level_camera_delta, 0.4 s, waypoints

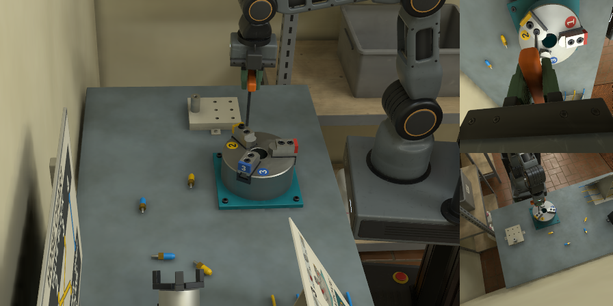R 87 910 1384, 0 100 0, 100 0 3, 17. Base. Camera 1162, 3 63 78, 100 -5 0

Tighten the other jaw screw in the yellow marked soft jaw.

R498500503500389500483 B500500500
